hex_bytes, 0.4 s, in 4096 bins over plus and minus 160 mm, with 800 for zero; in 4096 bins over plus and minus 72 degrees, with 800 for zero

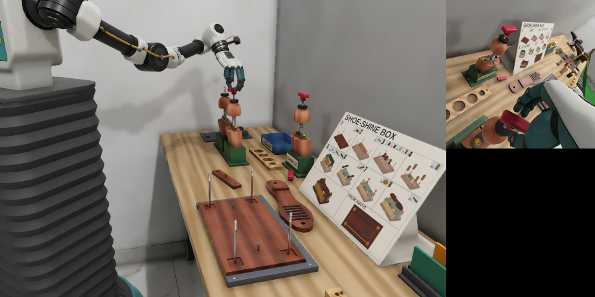R 40 233 1399, 0 100 0, 61 1 -79, 29, tips 14 24 124, 24 69 125, 6 69 125, -10 41 60, -22 41 54. Base. Camera 536, 0 33 94, 100 1 0

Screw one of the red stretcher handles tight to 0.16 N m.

80D7F875D7FA7FC765B2F8008008007FB7EF80080080080080E7E88248087E282E800800800
